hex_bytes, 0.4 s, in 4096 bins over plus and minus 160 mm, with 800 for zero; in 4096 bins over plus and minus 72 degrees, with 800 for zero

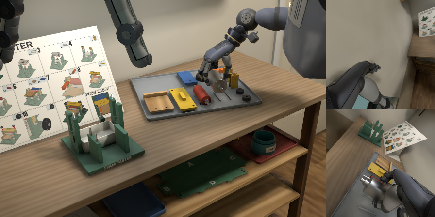R 160 543 1170, 0 100 0, -98 0 -17, 43, tips 15 17 124, 23 75 125, 5 75 125, -10 40 61, -21 40 55. L -81 104 287, 0 100 0, 99 0 -12, 96, tips 15 12 123, 21 -106 124, 4 -106 125, -13 -107 122, -28 -104 102. Base. Camera 619, -2 48 88, 100 4 0

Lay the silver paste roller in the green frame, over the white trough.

9F0C036728067FF976B4380080080080080080080080080080180C7D57F78077DE800800800800800800000800800800800800800800800800800800800800800800800800800
